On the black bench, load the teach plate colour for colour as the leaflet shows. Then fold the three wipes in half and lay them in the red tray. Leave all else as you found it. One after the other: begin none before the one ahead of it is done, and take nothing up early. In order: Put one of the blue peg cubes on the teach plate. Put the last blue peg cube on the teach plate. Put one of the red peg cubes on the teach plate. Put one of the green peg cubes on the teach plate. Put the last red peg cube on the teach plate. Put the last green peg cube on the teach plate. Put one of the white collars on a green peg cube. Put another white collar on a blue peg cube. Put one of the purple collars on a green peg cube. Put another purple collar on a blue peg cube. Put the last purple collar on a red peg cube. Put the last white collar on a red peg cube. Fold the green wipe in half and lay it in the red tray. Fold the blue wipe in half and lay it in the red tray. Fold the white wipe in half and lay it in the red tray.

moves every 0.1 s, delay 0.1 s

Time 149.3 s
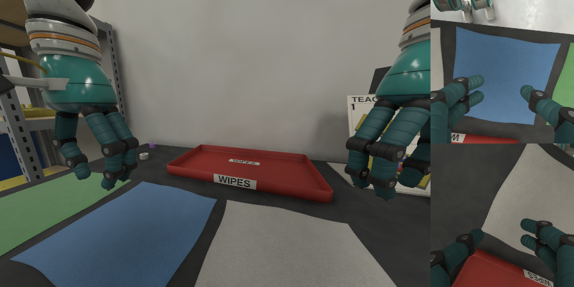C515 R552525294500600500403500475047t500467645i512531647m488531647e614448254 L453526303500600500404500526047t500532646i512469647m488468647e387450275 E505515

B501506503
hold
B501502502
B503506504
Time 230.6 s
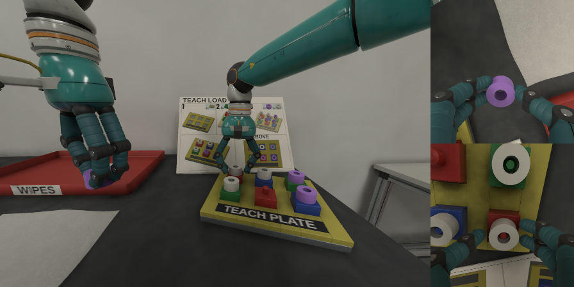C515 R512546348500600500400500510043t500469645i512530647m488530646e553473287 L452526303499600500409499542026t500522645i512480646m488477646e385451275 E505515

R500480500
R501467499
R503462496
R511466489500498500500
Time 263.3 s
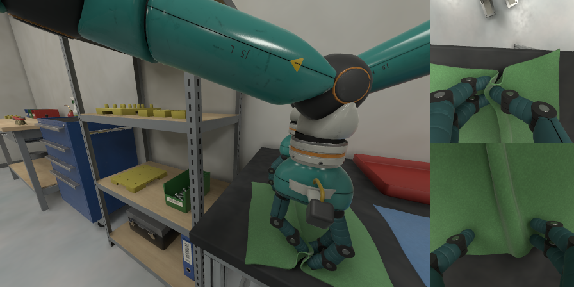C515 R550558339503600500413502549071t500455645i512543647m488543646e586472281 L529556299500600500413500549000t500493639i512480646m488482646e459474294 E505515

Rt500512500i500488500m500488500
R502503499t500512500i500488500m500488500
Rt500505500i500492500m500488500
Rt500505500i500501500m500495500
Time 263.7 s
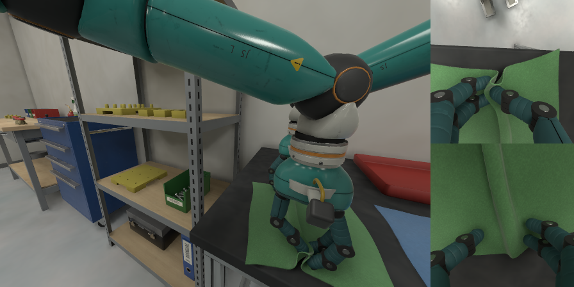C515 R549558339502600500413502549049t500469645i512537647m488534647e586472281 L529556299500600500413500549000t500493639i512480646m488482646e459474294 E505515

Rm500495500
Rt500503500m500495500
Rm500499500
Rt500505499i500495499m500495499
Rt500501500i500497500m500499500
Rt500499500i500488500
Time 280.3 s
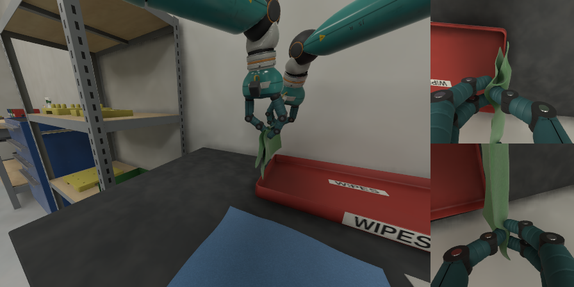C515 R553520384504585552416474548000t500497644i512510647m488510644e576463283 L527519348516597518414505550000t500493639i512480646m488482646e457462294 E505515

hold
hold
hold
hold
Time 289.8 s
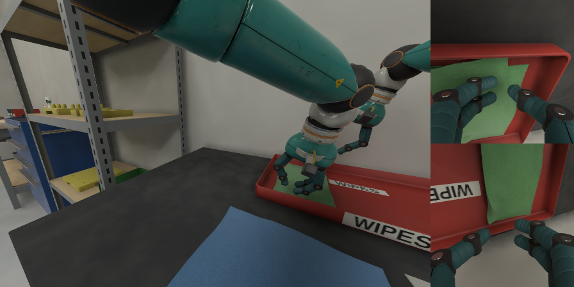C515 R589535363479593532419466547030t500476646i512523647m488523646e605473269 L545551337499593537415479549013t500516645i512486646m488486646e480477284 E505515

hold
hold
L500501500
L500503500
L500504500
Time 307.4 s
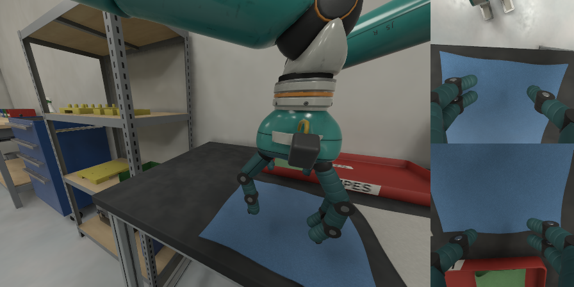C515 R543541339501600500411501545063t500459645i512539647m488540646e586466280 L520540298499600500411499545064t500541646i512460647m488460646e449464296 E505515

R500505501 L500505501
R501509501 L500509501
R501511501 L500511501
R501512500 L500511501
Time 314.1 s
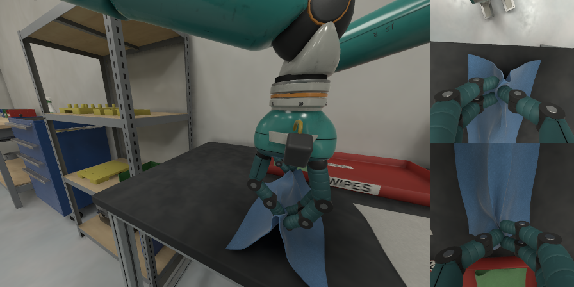C515 R544540339501600500411501545000t500493642i512505645m488504645e587466280 L520539299500600501411500545000t500503641i512489645m488488645e448464296 E505515

R500481500 L500481500
R500481500t500515492 L500481500
R500481500t500516492i500485493m500486493 L500480500
R500480500 L501480500
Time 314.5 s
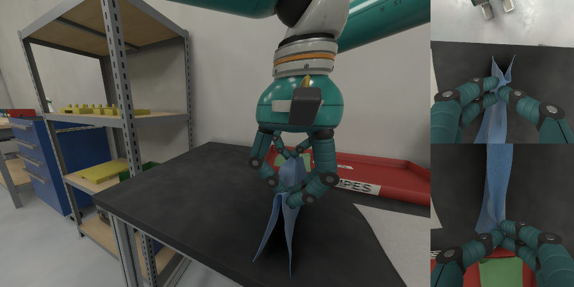C515 R544533339501600500411501545000t500493642i512505645m488504645e587462279 L520531299500600501411500545000t500503641i512489645m488488645e447459295 E505515

R500481500 L500481500
R500483500 L500482500
R499484500i500484492 L500484500
R500487500 L500488500
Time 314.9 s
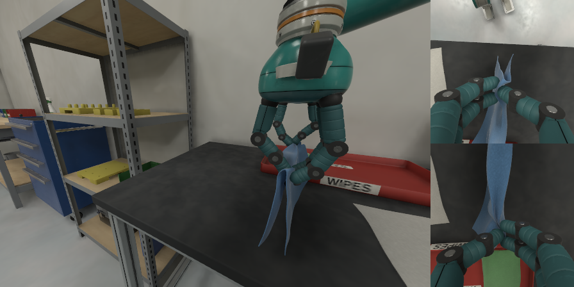C515 R544524339501600500411501545000t500493643i512505646m488504645e587458278 L520522299500600501411500545000t500503641i512489645m488488645e447455294 E505515

R500492500 L500492500
R500496500 L500496500
hold
hold
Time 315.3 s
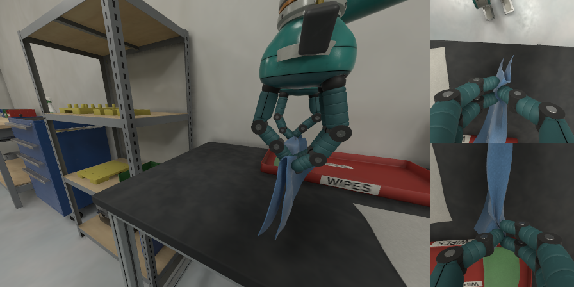C515 R544520339501600500411501545000t500493643i512505646m488504645e586456278 L520518299500600501411500545000t500503641i512489645m488488645e447453294 E505515

Rt500516491
hold
hold
hold
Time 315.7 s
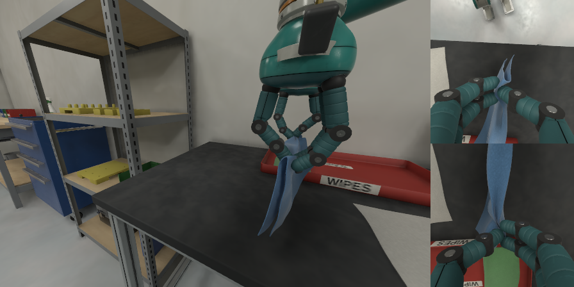C515 R544520339501600500411501545000t500493643i512505646m488504645e586456278 L520518299500600501411500545000t500503641i512489645m488488645e447453294 E505515

hold
hold
hold
hold
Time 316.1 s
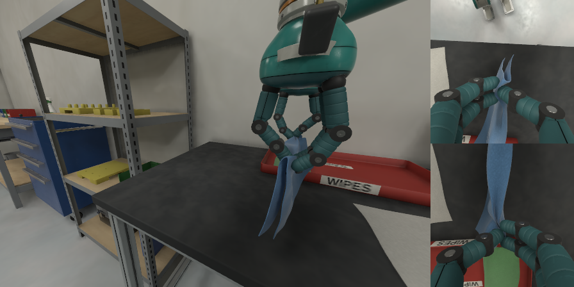C515 R544520339501600500411501545000t500493643i512505646m488504645e586456278 L520518299500600501411500545000t500503641i512489645m488488645e447453294 E505515

hold
hold
hold
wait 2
R501500504501500500500 L501500504
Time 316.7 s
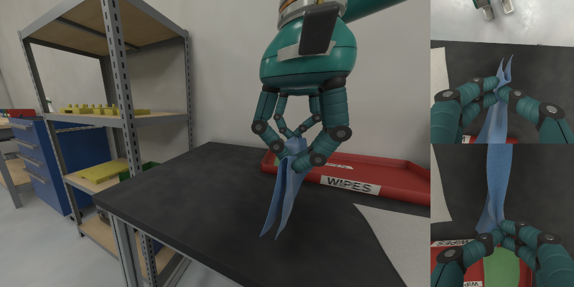C515 R544520339501600500411501545000t500493643i512505646m488504645e586456278 L520518299500600501411500545000t500503641i512489645m488488645e447453294 E505515

R502500510503500500500 L501499510501501499500
R503499516505501500500 L502499517502501499500
R503499520507502500500 L502499521502500498500
R503499521508502500500 L502500522502500498500m500514494
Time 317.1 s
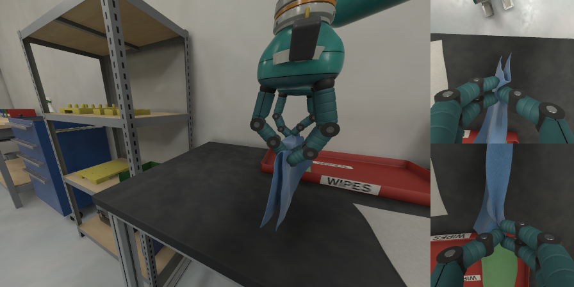C515 R544520344501600505411499546000t500493643i512505646m488504645e586456279 L521518305501600502411500546000t500503641i512489645m488489645e447453294 E505515

R504499521508501500500 L502499523503501498500
R504498522508501500500 L503499522503501497500
R503498522508502500500 L503499522503501497500i500514494m500514494
R503499521507502500500 L502499523503501498500
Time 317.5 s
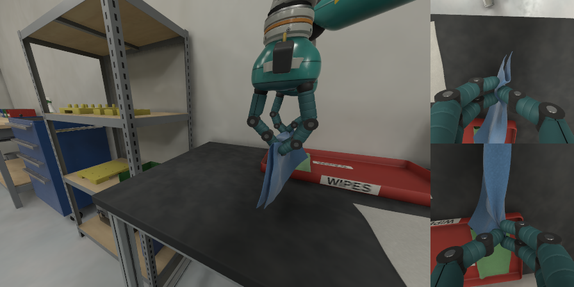C515 R546519354501599517412493548000t500493643i512505646m488504645e584457279 L522518315505600506412502547000t500503641i512489645m488489645e447455294 E505515

R504499521507502500500 L502499523503500498500
R504499522508502500500 L502499523503500498500
R503499521508501500500 L503498522503501498500
R503500521508501500500 L503499522503501497500
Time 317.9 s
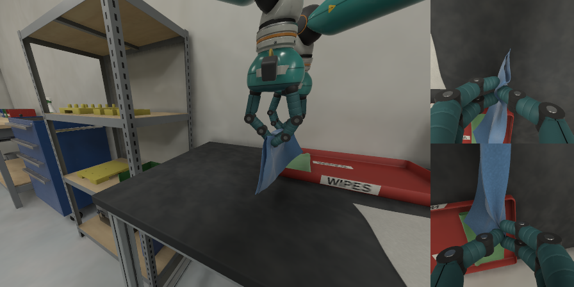C515 R547518364502596527414488549000t500493643i512505646m488504645e581458281 L523517325508599510412502547000t500503641i512489645m488489645e448456294 E505515

R504499522508502500500 L502499522503501497500
R504499522508502500500 L502499523503501498500
R504499521508501500500 L503499523503500498500
R504500521508501500500 L503499522502500498500
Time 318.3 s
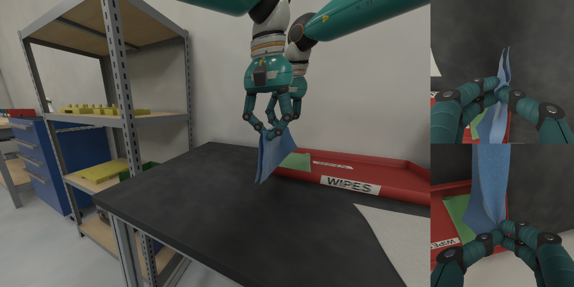C515 R548518372502593537415482549000t500493643i512505646m488504645e578460282 L524517334511599513413503549000t500503641i512489645m488489645e450458295 E505515

R503499521508502500500 L502498522502501498500
R503499520507502500500 L502498520503501497500
R503499518506501499500 L502499518
R502500514505501499500 L502499514502500499500
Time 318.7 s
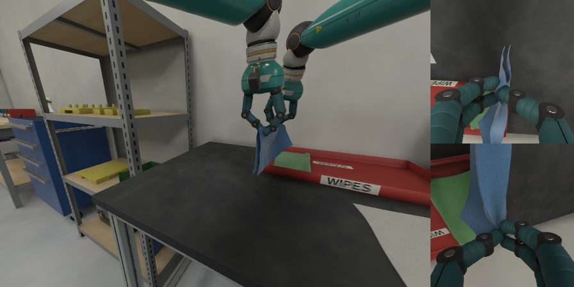C515 R550517383503588548416477548000t500493643i512505646m488504645e574463284 L525516345515598516413505550000t500503641i512489645m488489645e454460294 E505515

R502500510504501500500 L502499510502500499500
R502500505
L500500501
hold
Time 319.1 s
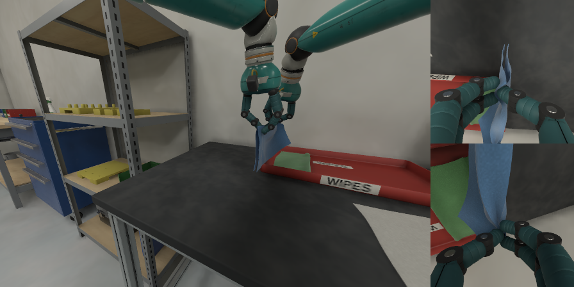C515 R551517386503586551416475548000t500493643i512505646m488504645e572464285 L526516348516597518413505550000t500503641i512489645m488489645e456461294 E505515

hold
hold
hold
hold
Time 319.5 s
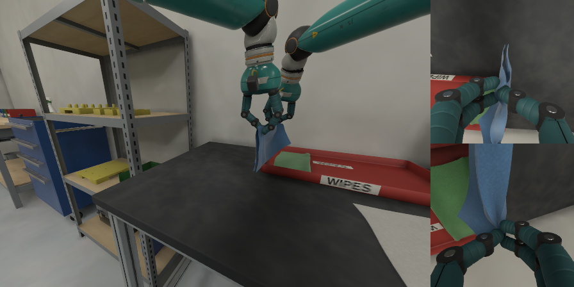C515 R550517386503586551416475548000t500493643i512505646m488504645e572464285 L525516348516597518413505550000t500503641i512489645m488489645e456461294 E505515

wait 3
B501497500
B503493501
B504487502
B506482503
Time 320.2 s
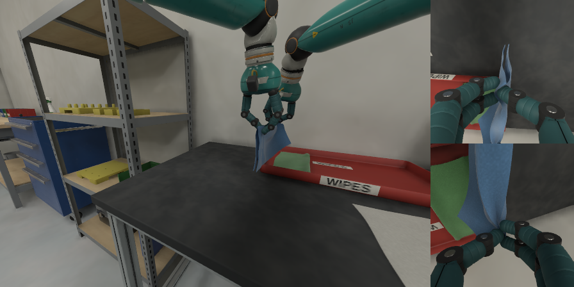C515 R551517386504586551416475548000t500493643i512505646m488504645e573464285 L525516348516597518413505550000t500503641i512489645m488489645e457461294 E505515

B508478503
B509474504
B510471505
B511468505
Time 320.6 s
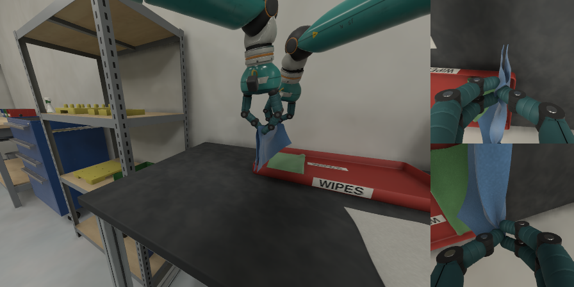C515 R551517386504586551416475548000t500493643i512505646m488504645e572464285 L525516348516597518413505550000t500503641i512489645m488489645e456461294 E505515

B511466505
B512464505
B512464505
B512464505
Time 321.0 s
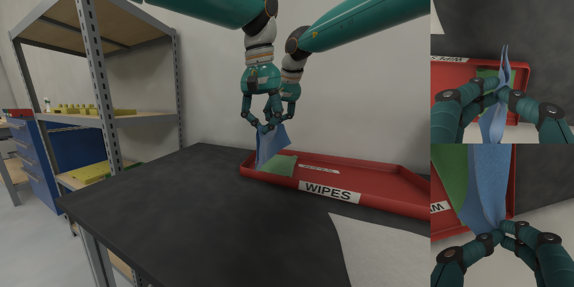C515 R551517386503586551416475548000t500493643i512505646m488504645e572464285 L525516348516597518413505550000t500503641i512489645m488489645e456461294 E505515

B512465505
B512467505
B511470505
B509473505
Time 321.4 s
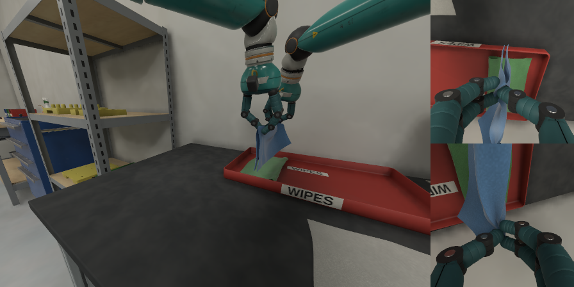C515 R550517386503586551416475548000t500493643i512505646m488504645e572464285 L525516348516597518413505550000t500503641i512489645m488489645e456461294 E505515

B508476504
B506480503
B505485502
B503491501
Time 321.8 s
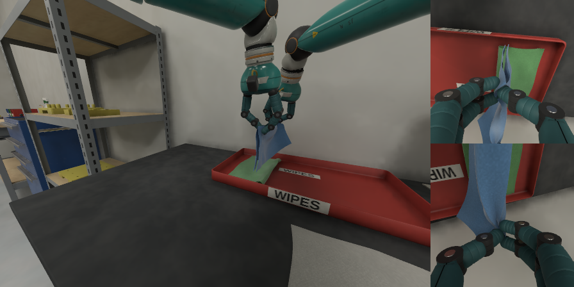C515 R550517386503586551416474548000t500493643i512505646m488504645e571464285 L525516348516597518413505550000t500503641i512489645m488489645e456461294 E505515

B502496501
hold
hold
hold
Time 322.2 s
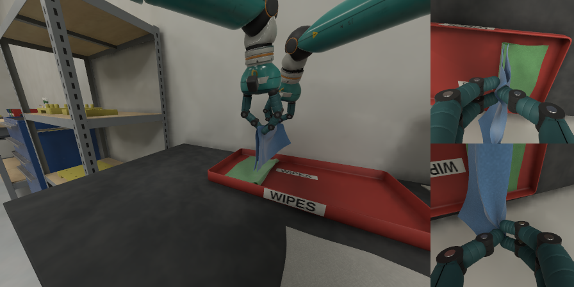C515 R550517386503586551416475548000t500493643i512505646m488504645e572464285 L525516348516597518413505550000t500503641i512489645m488489645e456461294 E505515

hold
hold
hold
hold
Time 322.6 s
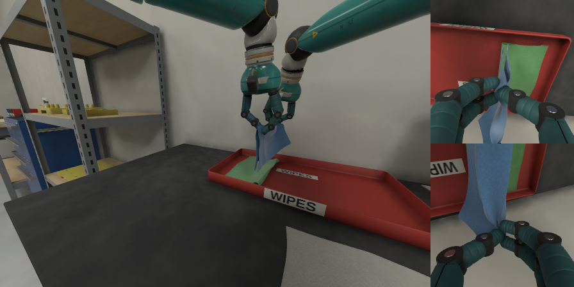C515 R551517386503586551416475548000t500493643i512505646m488504645e572464285 L525516348516597518413505550000t500503641i512489645m488489645e456461294 E505515

R500500500 L500500500
hold
hold
hold
R502503500500500501500 L501503499
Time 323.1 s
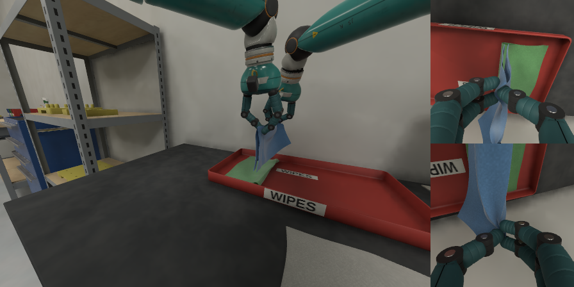C515 R550517386503586551416475548000t500493643i512505646m488504645e572464285 L525516348516597518413505550000t500503641i512489645m488489645e456461294 E505515

R503506499500500502500 L503506498
R505510498500500503500 L505510498499500500500
R507511498500500503500 L506512497
R507513497500499503500 L506513496499500501500
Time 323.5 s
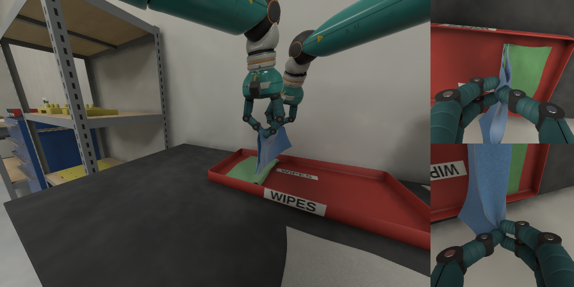C515 R552520385501586551417473548000t500493643i512505646m488504645e574466284 L527519348516597518413505550000t500503641i512489645m488489645e457462294 E505515

R507514497500499504500 L506512497
R507513497500500504500 L507512497499501500500
R508513497500500504500 L507512496
R508512497499499503500 L507512495500500500500
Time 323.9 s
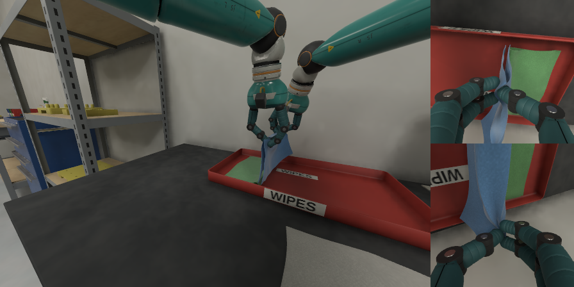C515 R555526384496586551418468548000t500493643i512505646m488504645e579469283 L530525346515598516414506550000t500503641i512489645m488489645e461466293 E505515

R508512496498499503500 L508512495501500501500
R509511496497499503500 L508511495
R510511495497498502500 L509510495501500500500
R510511495497498502500 L509510494
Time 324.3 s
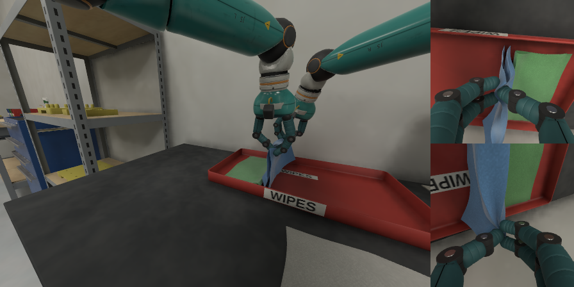C515 R558531382491587548419466548000t500493643i512505646m488504645e583472282 L533530344515598516414504550000t500503641i512489645m488489645e463468293 E505515

R511510495497498502500 L509510494502500500500
R511509495496499502500 L510510494
R511509494497499501500 L510510493501500499500
R509508495497499501500 L508509494501500499500
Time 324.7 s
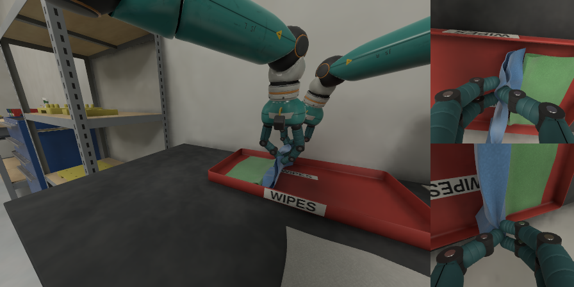C515 R563535380487589543419466547000t500493643i512505646m488504645e585475281 L537534342515597518414503550000t500503641i512489645m488489645e466470292 E505515

R509507495498499502500 L507507495502500499500
R507505496498499502500 L506506496
R506503498 L505504497
R502502499
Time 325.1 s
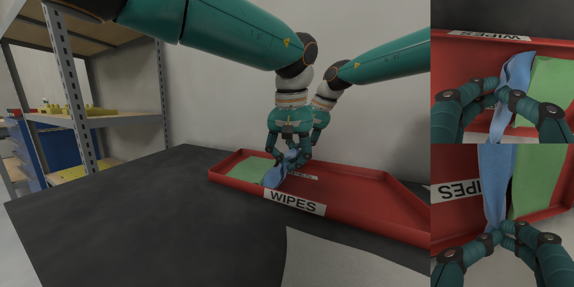C515 R567538377484591539419465547000t500493643i512505646m488504645e586477280 L541538340516597521414503550000t500503641i512489645m488489645e467472291 E505515

hold
hold
L500500500
hold
R502502500499499500500 L502502499
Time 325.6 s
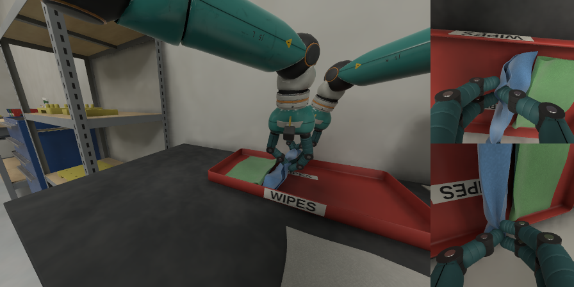C515 R567539377484591539419466547000t500493643i512505646m488504645e587477280 L541538340516597521414504550000t500503641i512489645m488489645e468472291 E505515

R505504498 L504505497501500500500
R507507497499499501500 L507508496
R510509496 L509509495501500500500
R510510495498499501500 L510509494501500500500
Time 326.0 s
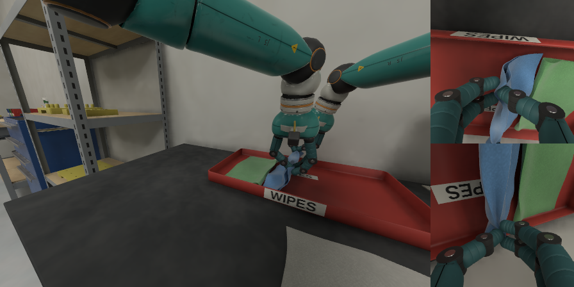C515 R569540376483591538419466547000t500493643i512505646m488504645e587478280 L543540339516596521414503550000t500503641i512489645m488489645e469473290 E505515

R510509495 L509509494502500500500
R509510496498499501500 L509510494
R510510495498499501500 L509510495501499499500
R510510495498499501500 L510509495501499499500
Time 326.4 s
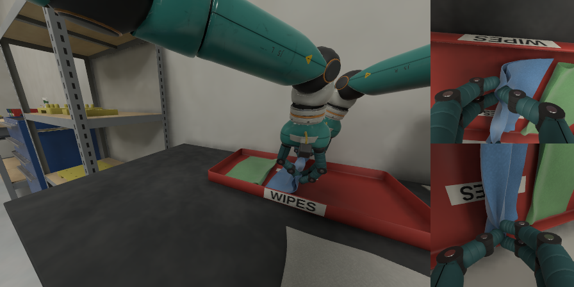C515 R574545374481592534419466547000t500493643i512505646m488504645e588481279 L548545336516596523414502550000t500503641i512489645m488489645e473476289 E505515

R510510496 L510509494502500500500
R509510495 L509510494
R510509495499500500500 L509510495
R509509496 L509509495501500500500
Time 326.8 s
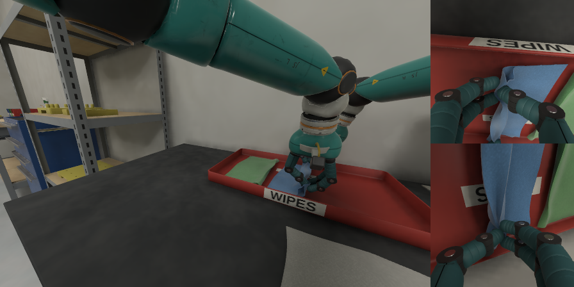C515 R578550371480592533418466547000t500493643i512505646m488504645e590483278 L552549334516595525413501550000t500503641i512489645m488489645e477478286 E505515

R507509496 L508508495
R506507497 L506506496501500500500
R505504498500500501500 L504504498
R503502499
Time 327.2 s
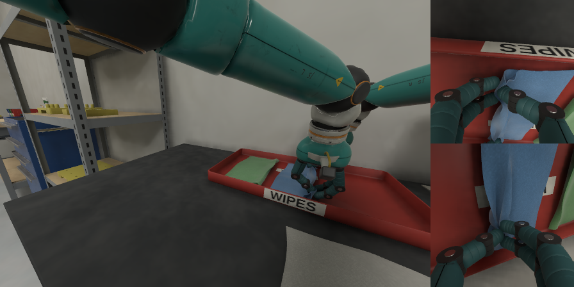C515 R581553370480593532419466547000t500493643i512505646m488504645e591485277 L555552332516595526413501550000t500503641i512489645m488489645e480481284 E505515

hold
hold
Ri500485492 L500500499t500487493
Rt500508495i500493495m500494496 Lt500495497i500507497m500508497
Rt500493501i500508500m500509501 Lt500511502i500495500m500496500
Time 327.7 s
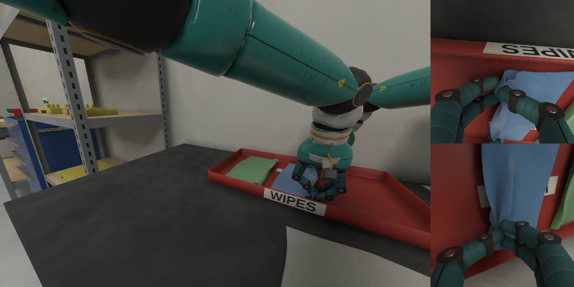C515 R581553370479592532419466547000t500493643i512505645m488504645e592485277 L555553332516595527413501550000t500503641i512489645m488489645e481481284 E505515

Rt500482502i500519501m500520501 Lt500522504i500487502m500487501
Rt500480504i500520502m500521502 Lt500523504i500485502m500485501
Rt500486502i500514501m500514501 Lt500515502i500490501m500489501
Rt500495501
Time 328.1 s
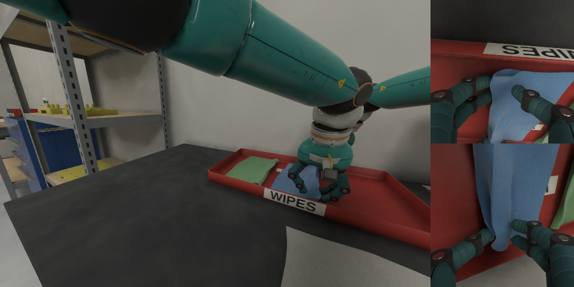C515 R581553370479592532419466547028t500476645i512522647m488522646e592485277 L555553332516595527413501550029t500523645i512477647m488477646e481481284 E505515

Lt500501500i500499500m500499500
hold
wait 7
R502498498 L502498499
R505496497 L504495498
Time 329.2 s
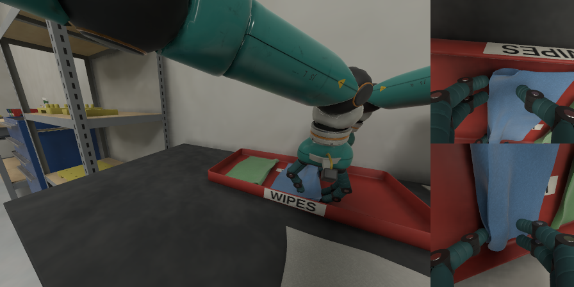C515 R581553370479592532419466547034t500474646i512526646m488525646e592485277 L555553332516595527413501550034t500526645i512475647m488475646e481481284 E505515

R508493496 L506491496
R508491495 L507489496
R507488496 L507488496
R506486496 L506487496
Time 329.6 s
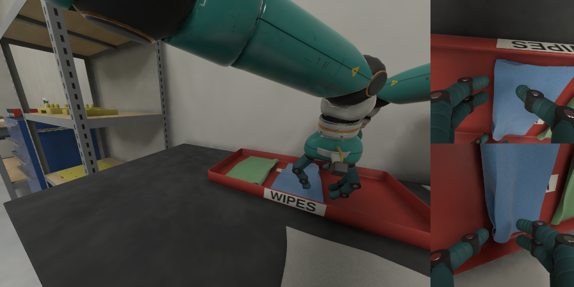C515 R584550368479592532419466547034t500474646i512526646m488525646e595483275 L558549330516595527413501550034t500526645i512475647m488475646e483479283 E505515

R505485497 L505487496
R504485497 L504487496500500501500
R501486496500500499500 L503486495
R500486494499500498500 L501486494499500501500
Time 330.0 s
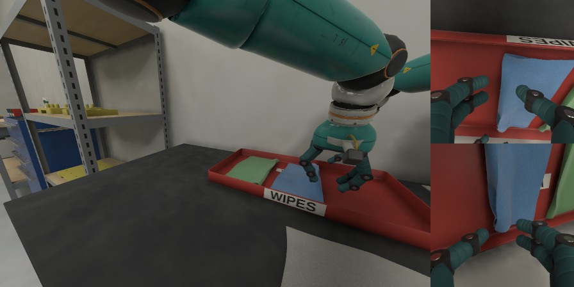C515 R586544366480593532419466547034t500474646i512526646m488525646e599480273 L560543328515595527413500550034t500526645i512475647m488475646e485476281 E505515

R499486494499500498500 L499487494498500502500
R498486494500500498500 L499487494497500502500
R498487493499500497500 L499487493
R499487493499500497500 L499487493498500501500
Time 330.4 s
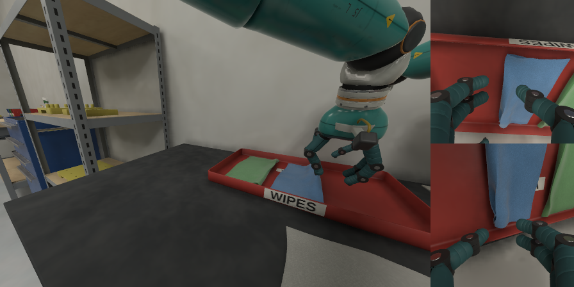C515 R586538364482593532418468547034t500474646i512526646m488525646e603475271 L560537326513596524413500550034t500526645i512475647m488475646e485472281 E505515

R497486493500500498500 L499487494497501502500
R498487493500500498500 L499487494
R498488494499500498500 L499488494498500501500
R498489495499500498500 L499489495498500501500
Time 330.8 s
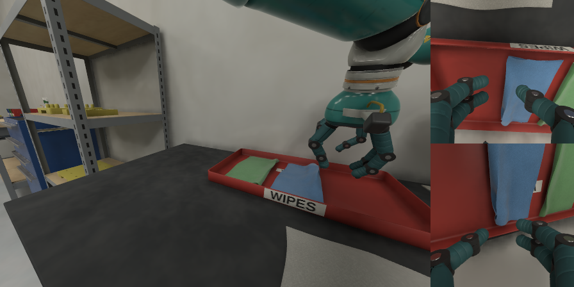C515 R585532361487594531417472548034t500474646i512526646m488525646e605470269 L560531323512597521414499551034t500526645i512475647m488475646e485469281 E505515

R498492496 L499493496498500501500
R499494497500500499500 L499495497
R500496498 L500497498
hold
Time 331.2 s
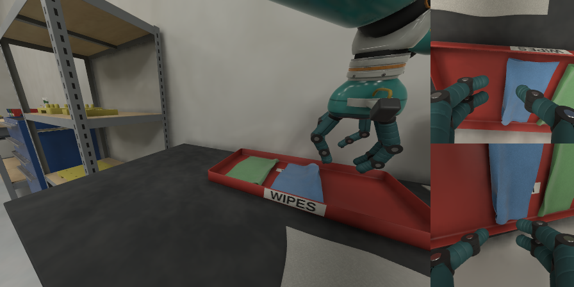C515 R585528359489594531416474548034t500474646i512526646m488525646e606468268 L559528321511598519414500551034t500526645i512475647m488475646e485467281 E505515

hold
hold
B496500499
B486498498
B473495495
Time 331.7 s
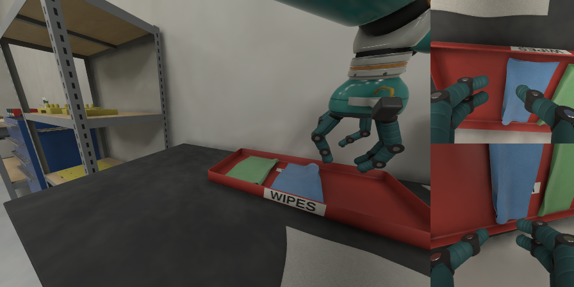C515 R585528359489595530416474548034t500474646i512526646m488525646e606467267 L559528321511598518414500551034t500526645i512475647m488475646e485466281 E505515

B460492493
B449490491
B443489490
B442490489
